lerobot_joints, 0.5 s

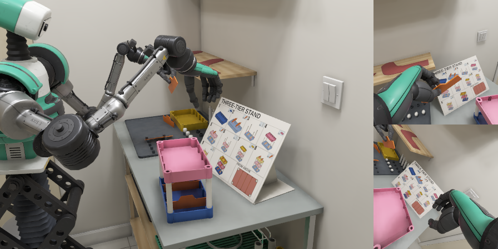R joints 75 50 -44 97 81 -76 -1, 553 -176 398, 12 11 -99, 75 64 16, 29, tips 15 25 124, 21 69 125, 4 69 125, -12 70 122, -28 72 109. L joints 29 14 11 129 28 -96 28, 500 234 371, 37 -40 -84, -93 -23 -30, 0, tips 16 -41 125, 24 -55 125, 6 -54 125, -10 -43 56, -22 -42 51. Torso joints 325. Base. Camera 380 -1168 694, 12 93 -34, 99 -14 -4
{"right_j1.pos": 74.7, "right_j2.pos": 49.7, "right_j3.pos": -44.4, "right_j4.pos": 96.7, "right_j5.pos": 81.3, "right_j6.pos": -76.0, "right_j7.pos": -0.8, "right_grip.pos": 31, "right_thumb_x.pos": 15.1, "right_thumb_y.pos": 24.8, "right_thumb_z.pos": 124.5, "right_index_x.pos": 20.9, "right_index_y.pos": 69.0, "right_index_z.pos": 125.1, "right_middle_x.pos": 4.1, "right_middle_y.pos": 69.4, "right_middle_z.pos": 124.9, "right_ring_x.pos": -12.4, "right_ring_y.pos": 70.1, "right_ring_z.pos": 121.7, "right_little_x.pos": -27.5, "right_little_y.pos": 72.1, "right_little_z.pos": 109.4, "left_j1.pos": 28.8, "left_j2.pos": 14.3, "left_j3.pos": 10.7, "left_j4.pos": 129.5, "left_j5.pos": 28.3, "left_j6.pos": -96.1, "left_j7.pos": 28.1, "left_grip.pos": 0, "left_thumb_x.pos": 15.7, "left_thumb_y.pos": -40.5, "left_thumb_z.pos": 124.6, "left_index_x.pos": 24.0, "left_index_y.pos": -54.5, "left_index_z.pos": 125.2, "left_middle_x.pos": 5.9, "left_middle_y.pos": -53.8, "left_middle_z.pos": 125.5, "left_ring_x.pos": -10.0, "left_ring_y.pos": -42.7, "left_ring_z.pos": 56.0, "left_little_x.pos": -21.8, "left_little_y.pos": -41.8, "left_little_z.pos": 51.2, "t1.pos": 325.0, "forward.pos": 0.0, "left.pos": 0.0, "turn_left.pos": 0.0}

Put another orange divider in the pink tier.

{"right_j1.pos": 74.7, "right_j2.pos": 49.7, "right_j3.pos": -44.4, "right_j4.pos": 96.7, "right_j5.pos": 81.3, "right_j6.pos": -76.0, "right_j7.pos": -0.8, "right_grip.pos": 31, "right_thumb_x.pos": 15.1, "right_thumb_y.pos": 24.9, "right_thumb_z.pos": 124.5, "right_index_x.pos": 20.9, "right_index_y.pos": 69.0, "right_index_z.pos": 125.5, "right_middle_x.pos": 4.1, "right_middle_y.pos": 69.0, "right_middle_z.pos": 125.4, "right_ring_x.pos": -12.4, "right_ring_y.pos": 70.0, "right_ring_z.pos": 121.7, "right_little_x.pos": -27.4, "right_little_y.pos": 72.0, "right_little_z.pos": 109.4, "left_j1.pos": 30.1, "left_j2.pos": 16.2, "left_j3.pos": 4.1, "left_j4.pos": 124.3, "left_j5.pos": 40.1, "left_j6.pos": -92.2, "left_j7.pos": 16.0, "left_grip.pos": 0, "left_thumb_x.pos": 17.4, "left_thumb_y.pos": -50.7, "left_thumb_z.pos": 121.3, "left_index_x.pos": 22.9, "left_index_y.pos": -49.8, "left_index_z.pos": 123.4, "left_middle_x.pos": 5.5, "left_middle_y.pos": -48.1, "left_middle_z.pos": 122.7, "left_ring_x.pos": -10.5, "left_ring_y.pos": -42.2, "left_ring_z.pos": 56.4, "left_little_x.pos": -21.5, "left_little_y.pos": -41.8, "left_little_z.pos": 51.2, "t1.pos": 324.9, "forward.pos": 0.2, "left.pos": 0.0, "turn_left.pos": 0.0}
